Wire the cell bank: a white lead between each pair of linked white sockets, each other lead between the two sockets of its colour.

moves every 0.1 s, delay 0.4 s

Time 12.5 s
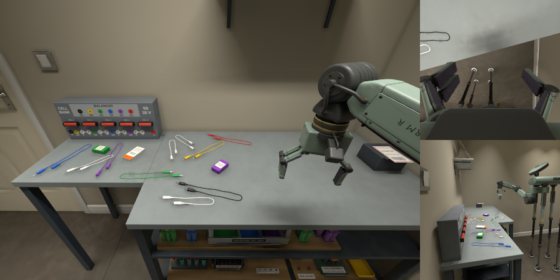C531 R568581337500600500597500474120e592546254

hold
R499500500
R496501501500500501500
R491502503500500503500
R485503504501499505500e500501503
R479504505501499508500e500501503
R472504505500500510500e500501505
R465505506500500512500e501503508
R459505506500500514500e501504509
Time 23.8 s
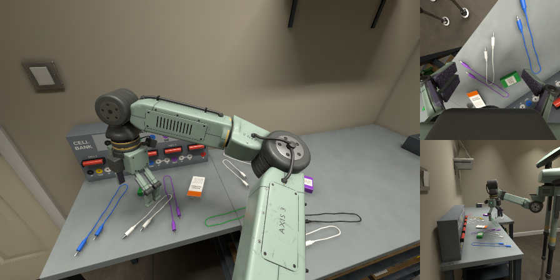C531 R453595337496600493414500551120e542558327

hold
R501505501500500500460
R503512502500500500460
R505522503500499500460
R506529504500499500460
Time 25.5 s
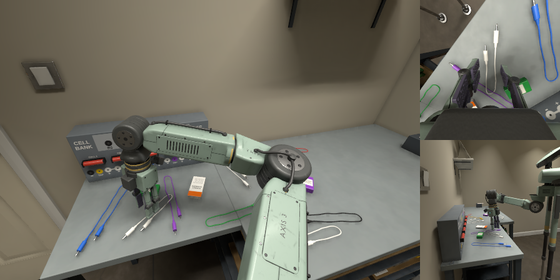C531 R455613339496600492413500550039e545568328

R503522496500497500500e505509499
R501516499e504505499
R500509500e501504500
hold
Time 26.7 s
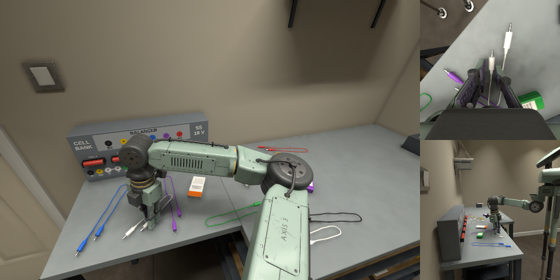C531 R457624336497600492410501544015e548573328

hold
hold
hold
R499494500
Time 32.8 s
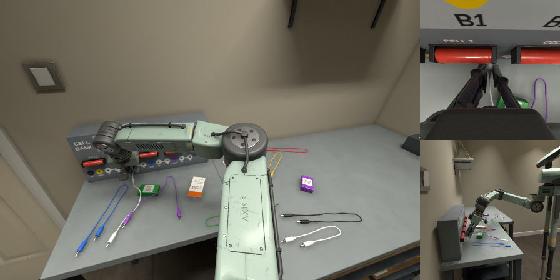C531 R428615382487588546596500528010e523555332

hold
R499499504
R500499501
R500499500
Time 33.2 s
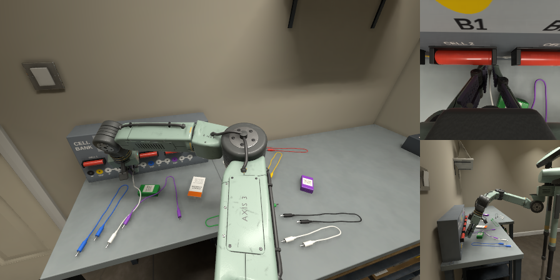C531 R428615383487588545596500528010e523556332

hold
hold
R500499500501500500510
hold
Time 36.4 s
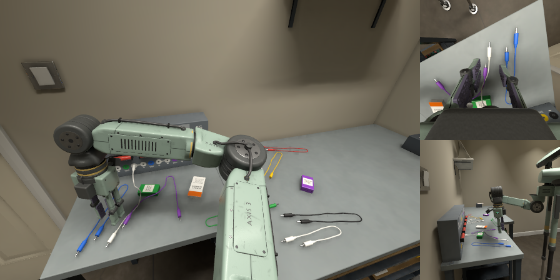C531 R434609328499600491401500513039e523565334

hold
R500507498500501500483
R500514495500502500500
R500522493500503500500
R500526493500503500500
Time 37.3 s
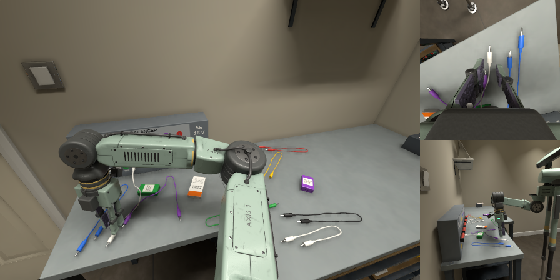C531 R434618326499600492401500516022e524569335

hold
R500500500500500500479
hold
hold
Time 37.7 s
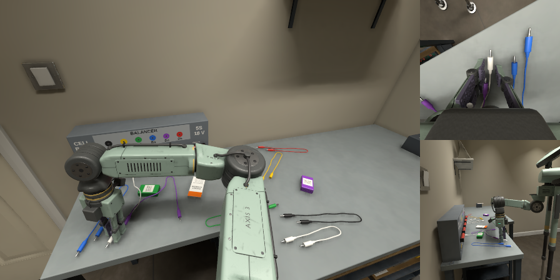C531 R434624325499600492401500517021e524572335

hold
hold
hold
hold
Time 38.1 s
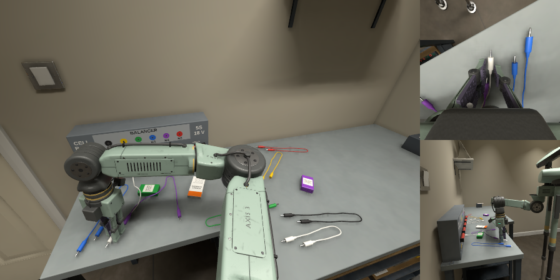C531 R434624325499600492401500517011e524572335

hold
hold
hold
R500494500
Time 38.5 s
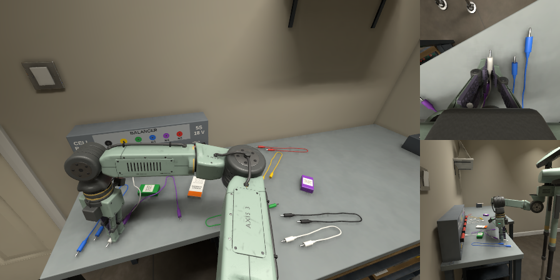C531 R434624325499600492401500517010e524572335

R500485501500501500500
R500472503500506500500
R501461505499512500500e502478496
R502456511499524500500e504473494
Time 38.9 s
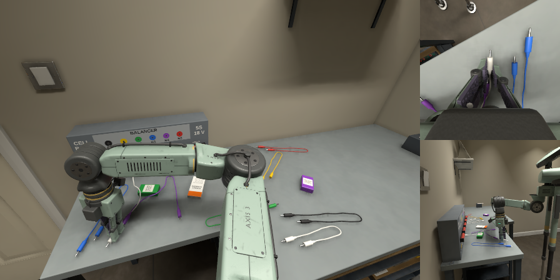C531 R434624325499600492401500517010e524572335

R503454517498535501500e507471492
R503455520498541501500e508471491
R503456522498542501500e507471490
R504460527499544501500e507472489
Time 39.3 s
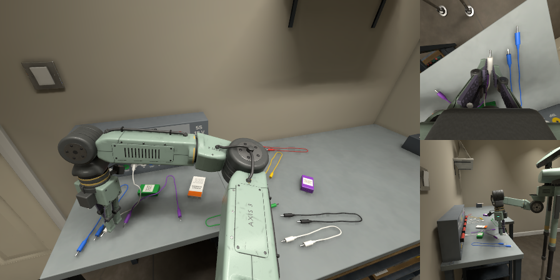C531 R434611327497600491405500530010e525567334

R505468532499545502500e507475489
R506481539500544502500e506481491
R507490546500545502500e503495497
R507498548500543502500e500505502
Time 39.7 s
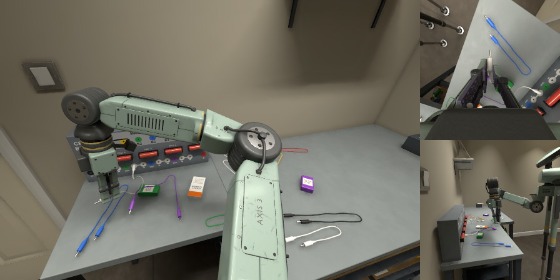C531 R435592336491599492439500579010e528555330

R508504548501544502500e500502501
R506514539502545501500e501506502
R505525530502546501500e502513504
R503538518502546502500e505513504
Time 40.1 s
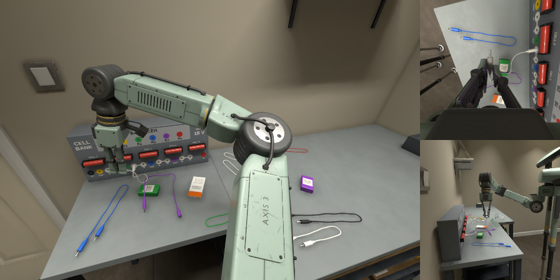C531 R438584354485599499500501600010e530547327

R502545508502544502500e505508502
R501545501502540501500e503505501
R500540501502534501500e497504502
R498531506501524501500
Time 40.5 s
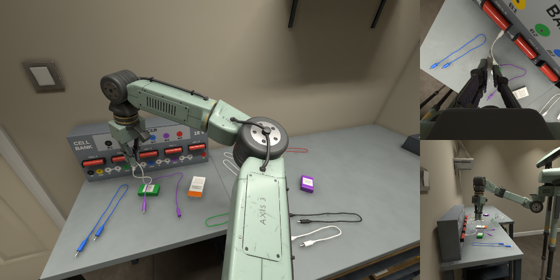C531 R440591369486598511562500579010e530551328

R497521511500514500500
R497513513500506500500
R497509512
hold
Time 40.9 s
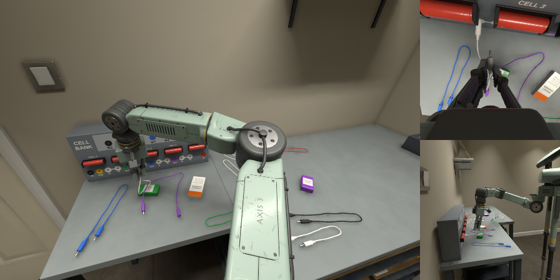C531 R440611371493598520595500532010e530554330

R499501502
hold
hold
R500500502
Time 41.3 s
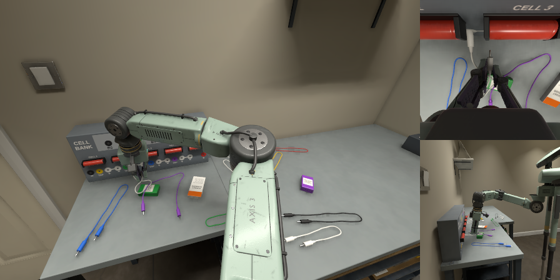C531 R439615376494598520596500527010e527557331

R498500510
R496500517
R495500519
R496500516501499500500
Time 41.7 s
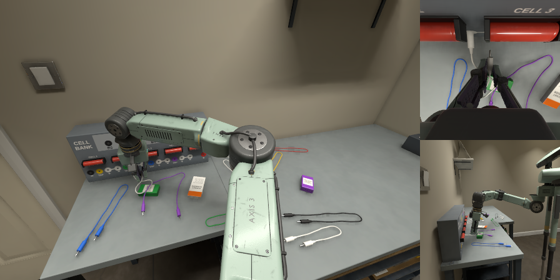C531 R439615376494598520596500527010e527557331

R497499510504499501500e499496499
R499498504508500502500
R499497502512500503500
R500498502515500504500
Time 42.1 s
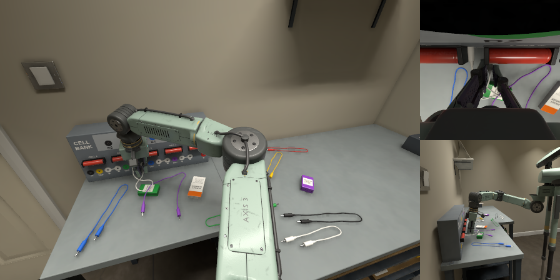C531 R437615382494598519596500528010e523559332

R500499503515500505500
R500499503514500505500
R499499506510500503500
R498499508
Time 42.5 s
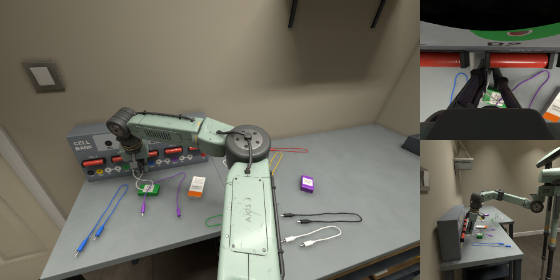C531 R437615384492595531596499528010e525557332

R497499510
R497500509
R498500507
R499501507
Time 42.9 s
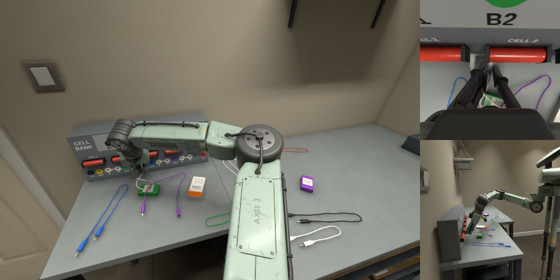C531 R436615385487588545596499528011e530556330

R499500504
R500500502
R500500501
R500500500
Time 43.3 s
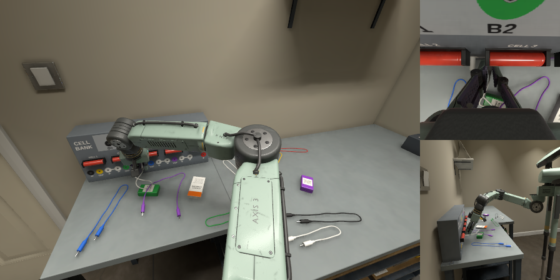C531 R436615386488588545596499528010e530556331

hold
hold
R500500500501500501510
hold
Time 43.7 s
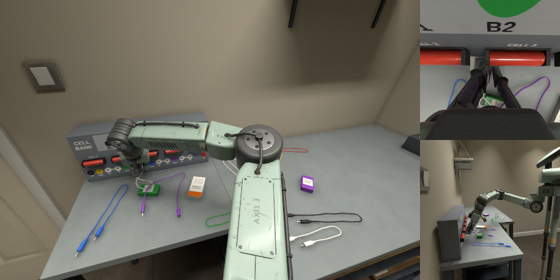C531 R436615385487588546596499528010e530556330

R500500500500500500500
hold
R500497498e500494498
R502493494
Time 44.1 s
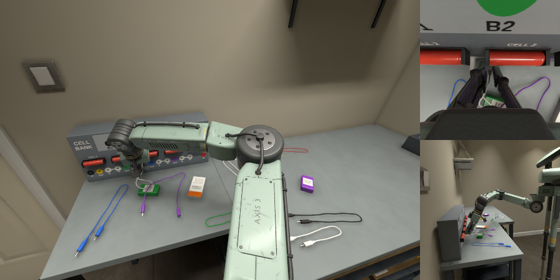C531 R436615385486587547596500528014e531556330

R504484487e507497497
R506472479e512499496
R508465473500498500500e515496494
R509463471499493500500e518502495
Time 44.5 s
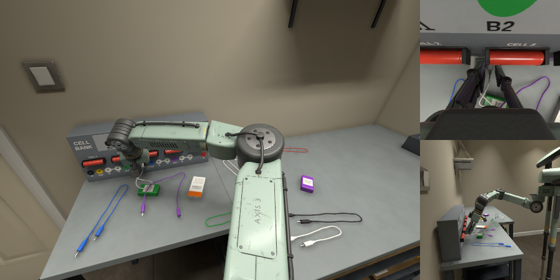C531 R436614385487587547596500528021e531555330

R508471474497482499500e521510496
R507486480495468497500e522517497
R505497483494457496500e520521498
R504500484494451495500
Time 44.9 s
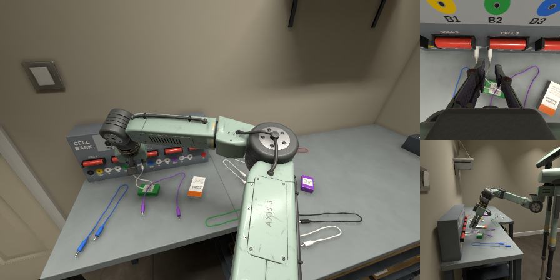C531 R440600374484587546595500532021e538554328

R504501484495449494500
R504502484497448493500
R504504485498448492500e490509506
R505506486499449492500e486500506
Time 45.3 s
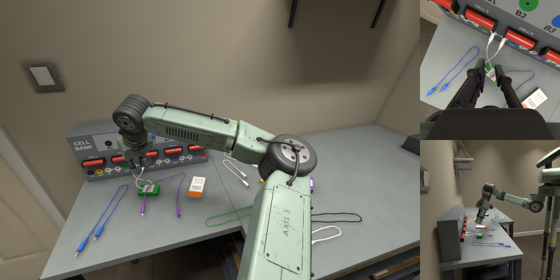C531 R442596366469592525562500578021e546562327

R504507488501448492500e483502507
R504509489502448493500e478505509
R504511490504447493500e479505508
R504511491505448494500e483491504
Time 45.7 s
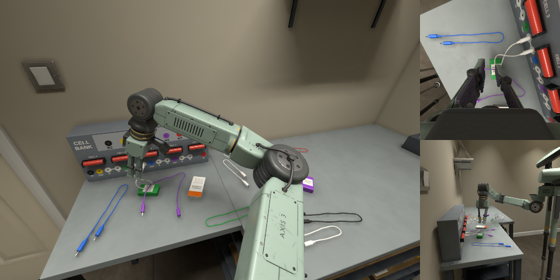C531 R444598359471596497490500600021e542568329

R504511491506450495518e490479499
R504510492507451496500e494482498
R503510493506459498500e496495500
R502512495504470499500e499504501
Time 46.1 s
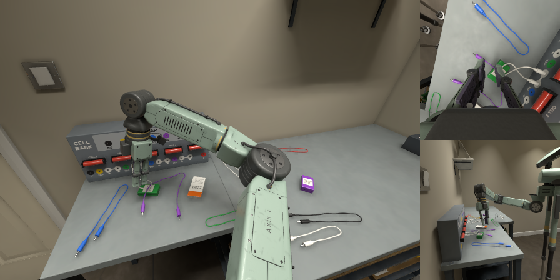C531 R446601355485598486431499572021e536569332

R502514497502482499500
R501514499501492500500
R500511500
hold
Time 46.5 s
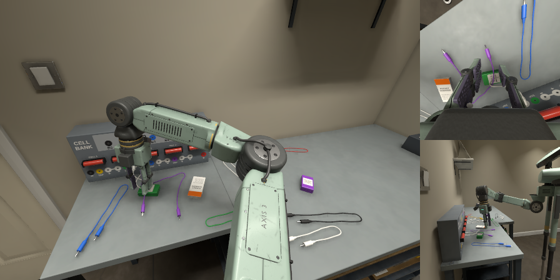C531 R448606352499600490401500510039e533564332

hold
hold
R499505499501496500483
R499512498503491500500
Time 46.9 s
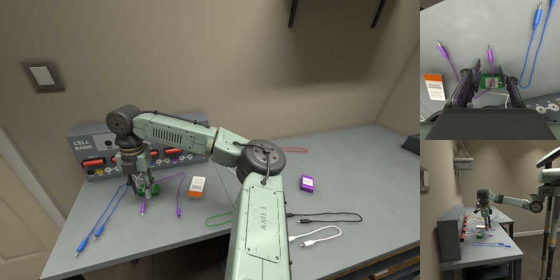C531 R448611352500600491400500503039e533567332

R498520498504488500500
R498524498504487500500e502509501
R499522499502491500500
R500517499
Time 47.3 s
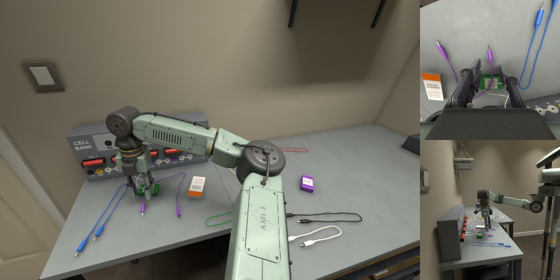C531 R448613351500600493400500497031e533568332

R500510500
R500503500
hold
R500499500500500500478
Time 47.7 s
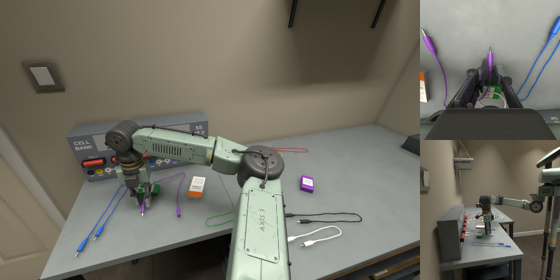C531 R447622351501600496401500484022e534571333

hold
R500500500
hold
hold
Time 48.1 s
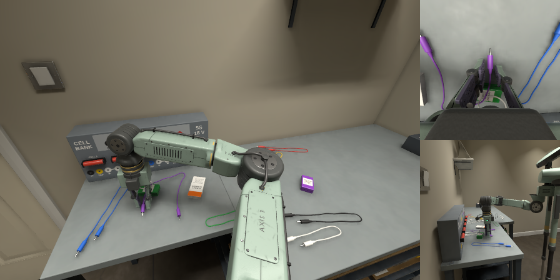C531 R447623351501600497401500484020e534573333

hold
hold
hold
R500493500
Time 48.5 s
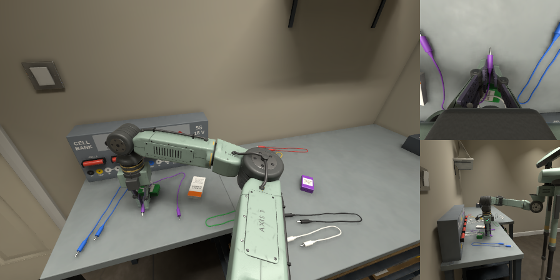C531 R447623351501600497401500484010e534573333

R500485500500501500500
R498474501500507500500
R497469502498516500500e493481499
R494471504497530500500e494480498
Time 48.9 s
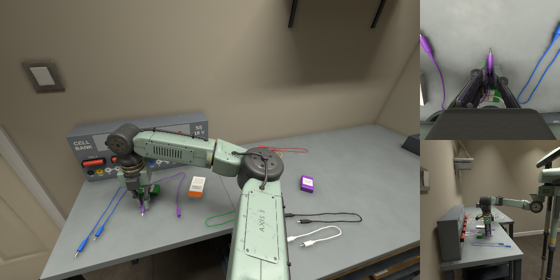C531 R447622351501600496401500484010e534572333

R491478506496542501500e492484499
R489481508495550502500e495485498
R489482508495552503500e499486497
R490483507496553503500e502487496
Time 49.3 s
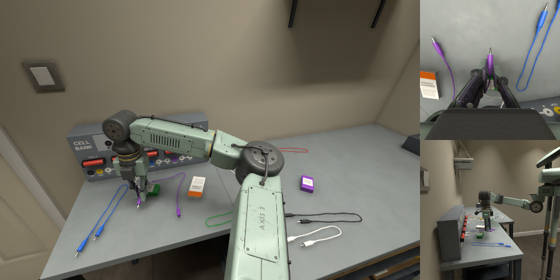C531 R446611352500600494400500508010e532566332

R490486506497554504500e506488495
R490491506498554505500e511487493
R490494505498555506500e511485492
R491498504499554506500e509484492
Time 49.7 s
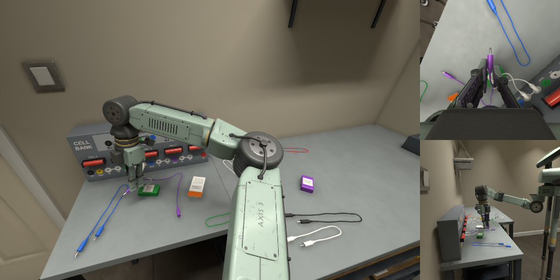C531 R442604354491599491426500567010e531561332

R492499504501556506500e507492495
R492500504502555505500e502496498
R493500504503555505500e496499501
R497501506504555504500e492504504
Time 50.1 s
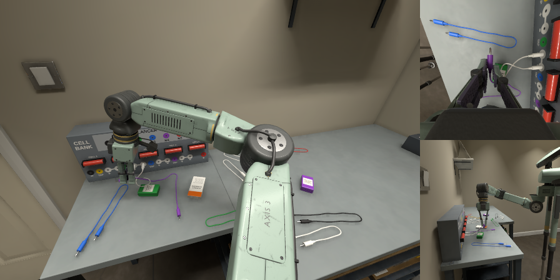C531 R437600357479598501506500600010e535553328

R505503509504553504500e492499502
R525509517503539503500
R546514524503526501500
R557517527501513501500
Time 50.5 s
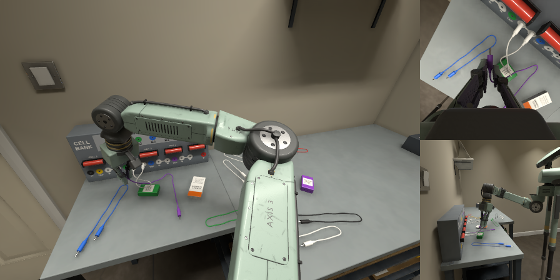C531 R434600359480596520570499572010e535553328

R557518526e544513485
R553516524
R547515522
R530513520
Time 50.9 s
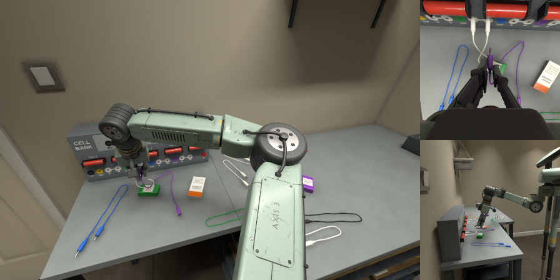C531 R451605368491594532596500527010e543555326

R515511519
R504508516
R499507513
R498504508e496499502
